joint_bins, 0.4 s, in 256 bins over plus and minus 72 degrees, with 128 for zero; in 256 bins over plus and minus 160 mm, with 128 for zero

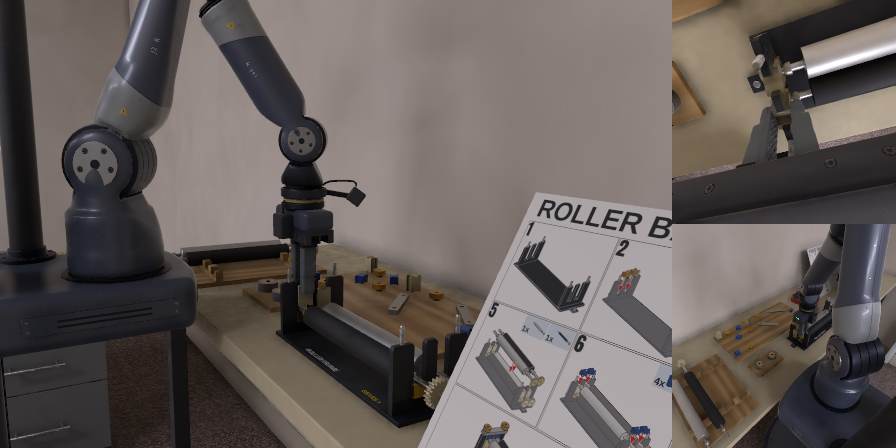R joints 31 28 120 0 32 -31, 312 -152 83, -1 0 -100, -1 -100 0, 16. Torso joints 496. Base. Camera -94 -979 337, 48 86 -17, 87 -49 0

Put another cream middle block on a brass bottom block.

128 131 128 128 125 128 20 128 128 128 128
